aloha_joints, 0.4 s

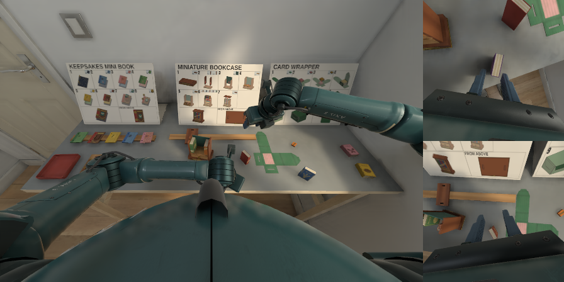R joints 79 47 -84 112 -119 73 52, 509 -155 165, 44 13 -89, 27 -96 0, 40. L joints 51 12 -87 112 -148 89 63, 338 -63 38, 32 -19 -93, -52 -85 -1, 34. Torso joints 416. Base. Head 0 50. Camera 107 0 540, 65 0 -76, 0 -100 0
[0.882, 0.212, -1.516, 1.961, -2.580, 1.558, 1.101, 0.31, 1.372, 0.827, -1.466, 1.963, -2.078, 1.276, 0.907, 0.37, 0.416, 0.000, 0.000, 0.000, 0.000, 0.868]

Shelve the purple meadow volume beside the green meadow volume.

[0.879, 0.213, -1.519, 1.959, -2.584, 1.553, 1.102, 0.31, 1.372, 0.827, -1.466, 1.963, -2.078, 1.276, 0.907, 0.37, 0.416, 0.000, 0.000, 0.000, 0.000, 0.868]
